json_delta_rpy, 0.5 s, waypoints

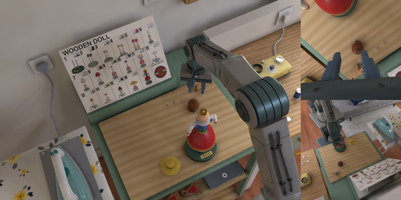R 569 -127 251, -3 0 -100, 76 65 -2, 36. Camera 71 355 1201, 50 -28 -82, -60 -79 -10

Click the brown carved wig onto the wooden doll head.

{"arm": {"position": {"x": 58.3, "y": -39.6, "z": -143.1}, "rotation": {"roll": 0.5, "pitch": -0.6, "yaw": 28.5}}}
